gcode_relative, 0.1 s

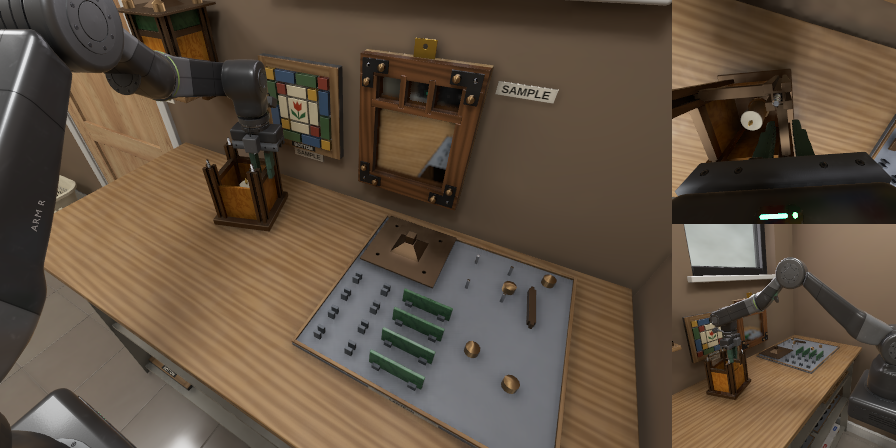R 721 186 131, 0 0 -100, 32 -95 0, 23. Base. Camera 186 -351 596, 64 40 -66, 51 -86 -3

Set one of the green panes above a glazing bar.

G91 G1 X-0.7 Y0.3 Z8.8
